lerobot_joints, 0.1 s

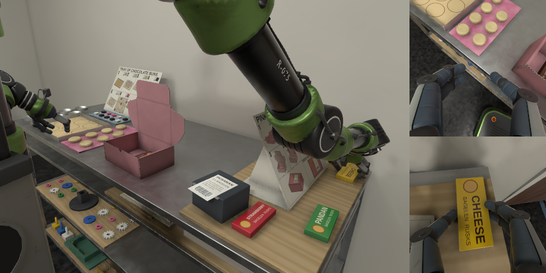R joints 28 41 41 47 -61 50, 768 -502 33, 56 -29 -78, -33 -94 11, 51, tips 0 -44 145, 12 20 147, -12 27 147. L joints 59 -4 123 58 -109 63, 404 482 141, 58 21 -79, 35 -94 0, 44, tips 0 31 145, 12 -30 146, -12 -29 146. Torso joints 628. Base. Camera -202 -368 463, 85 38 -35, 41 -91 2
{"right_j1.pos": 27.7, "right_j2.pos": 41.1, "right_j3.pos": 40.5, "right_j4.pos": 46.7, "right_j5.pos": -61.0, "right_j6.pos": 49.6, "right_grip.pos": 40, "right_thumb_x.pos": 0.0, "right_thumb_y.pos": -44.2, "right_thumb_z.pos": 145.0, "right_index_x.pos": 11.5, "right_index_y.pos": 20.1, "right_index_z.pos": 147.4, "right_middle_x.pos": -11.5, "right_middle_y.pos": 26.7, "right_middle_z.pos": 147.3, "left_j1.pos": 58.9, "left_j2.pos": -4.1, "left_j3.pos": 123.4, "left_j4.pos": 57.6, "left_j5.pos": -108.9, "left_j6.pos": 62.6, "left_grip.pos": 35, "left_thumb_x.pos": 0.0, "left_thumb_y.pos": 31.1, "left_thumb_z.pos": 145.3, "left_index_x.pos": 11.5, "left_index_y.pos": -29.8, "left_index_z.pos": 146.5, "left_middle_x.pos": -11.5, "left_middle_y.pos": -29.4, "left_middle_z.pos": 146.2, "t1.pos": 627.5, "forward.pos": 0.0, "left.pos": 0.0, "turn_left.pos": 0.0}

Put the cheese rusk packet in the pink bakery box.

{"right_j1.pos": 27.7, "right_j2.pos": 41.4, "right_j3.pos": 39.6, "right_j4.pos": 47.1, "right_j5.pos": -60.9, "right_j6.pos": 49.3, "right_grip.pos": 26, "right_thumb_x.pos": 0.0, "right_thumb_y.pos": -31.0, "right_thumb_z.pos": 144.0, "right_index_x.pos": 11.5, "right_index_y.pos": 9.1, "right_index_z.pos": 144.1, "right_middle_x.pos": -11.5, "right_middle_y.pos": 17.6, "right_middle_z.pos": 145.1, "left_j1.pos": 58.8, "left_j2.pos": -4.1, "left_j3.pos": 123.5, "left_j4.pos": 57.6, "left_j5.pos": -108.9, "left_j6.pos": 62.6, "left_grip.pos": 35, "left_thumb_x.pos": 0.0, "left_thumb_y.pos": 31.7, "left_thumb_z.pos": 145.2, "left_index_x.pos": 11.5, "left_index_y.pos": -30.2, "left_index_z.pos": 146.5, "left_middle_x.pos": -11.5, "left_middle_y.pos": -29.8, "left_middle_z.pos": 146.3, "t1.pos": 627.3, "forward.pos": 0.1, "left.pos": 0.1, "turn_left.pos": 0.0}
